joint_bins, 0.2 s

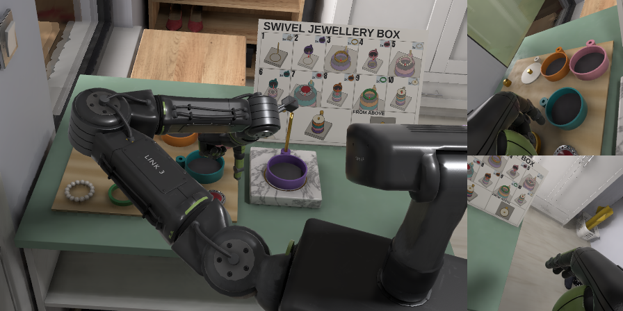R joints 125 45 -77 120 -86 100 -105, 381 -142 321, 0 0 -100, 100 0 0, 96, tips 15 -12 123, 21 106 124, 4 106 125, -13 107 122, -28 104 102. L joints 126 64 -126 124 66 -94 115, 426 357 112, 1 0 -100, -52 -86 -1, 46, tips 15 -5 126, 15 -87 125, 6 -44 74, -10 -41 66, -22 -39 60. Torso joints 320. Base. Camera -504 105 951, 74 19 -65, 30 -95 7

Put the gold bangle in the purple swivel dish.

128 128 128 128 128 128 128 255 128 128 128 128 128 128 128 128 128 128 128 128 128 128 128 137 175 122 146 104 131 89 97 128 131 128 128 123 128 128 128 128 128 128 128 128 128 128 128 128 128 128
